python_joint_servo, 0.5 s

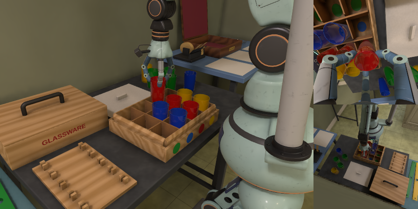R joints 6 11 131 3 31 48, 342 -38 152, 1 1 -100, 55 -83 0, 51, tips 0 -33 146, 30 18 146, -29 17 146. Torso joints 289. Base. Camera -26 707 482, 40 -79 -46, -89 -46 3
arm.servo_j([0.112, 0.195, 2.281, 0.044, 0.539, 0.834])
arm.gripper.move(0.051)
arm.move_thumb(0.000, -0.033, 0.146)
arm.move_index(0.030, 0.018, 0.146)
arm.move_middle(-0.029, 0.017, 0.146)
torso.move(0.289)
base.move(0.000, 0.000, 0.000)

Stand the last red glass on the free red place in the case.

arm.servo_j([0.110, 0.321, 2.302, 0.059, 0.390, 0.819])
arm.gripper.move(0.036)
arm.move_thumb(0.000, -0.016, 0.140)
arm.move_index(0.009, 0.003, 0.137)
arm.move_middle(-0.007, 0.004, 0.137)
